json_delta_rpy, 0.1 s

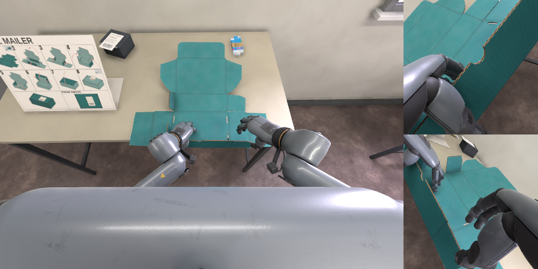R 355 -163 920, 14 10 -99, 81 56 17, 48, tips 16 14 124, 26 79 125, 6 79 125, -16 80 121. L 383 60 817, 3 0 -100, -93 36 -2, 96, tips 18 8 122, 29 -106 124, 6 -107 124, -18 -107 121. Base. Head 0 65. Camera 106 0 1485, 42 0 -91, 0 -100 0

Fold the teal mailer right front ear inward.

{"right": {"grip": 0.51}}
